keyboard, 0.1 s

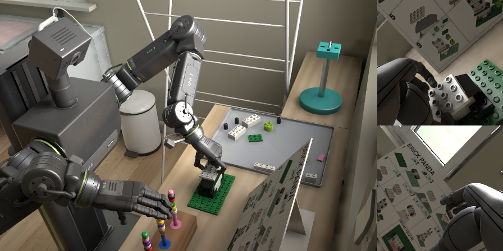R -129 568 460, 34 94 1, 94 -34 3, 81, tips 13 -10 103, 18 89 104, 3 90 105, -11 90 102, -24 88 86. L 3 785 781, 0 100 -3, -90 1 43, 27, tips 14 -14 91, 14 -68 91, 5 -38 53, -9 -36 47, -19 -36 43. Base. Camera 854, -5 61 79, 100 8 0

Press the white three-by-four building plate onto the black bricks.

L> x15 thumb 0 3 1 index 0 -3 1
